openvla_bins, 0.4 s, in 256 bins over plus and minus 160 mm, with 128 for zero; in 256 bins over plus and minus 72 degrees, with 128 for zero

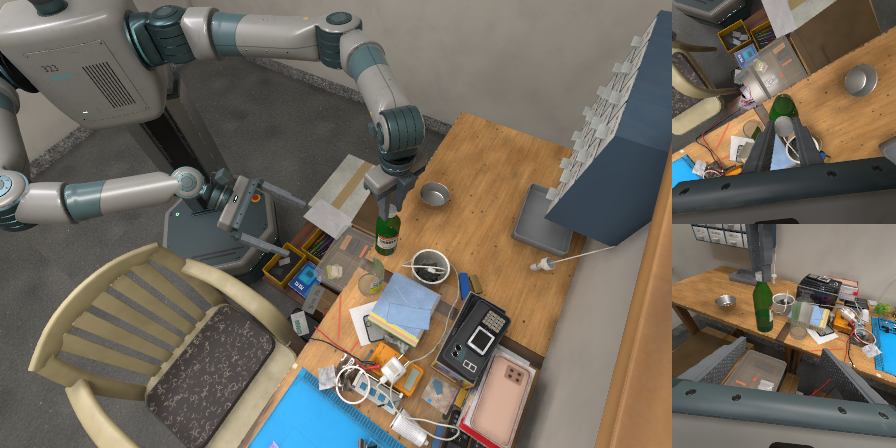R -109 9 842, 87 39 29, -25 87 -42, 128. L 131 -33 811, 7 51 86, 82 -52 25, 31. Camera 884, -7 -51 -86

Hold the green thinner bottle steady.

148 127 141 122 130 119 255 128 128 128 128 128 128 40
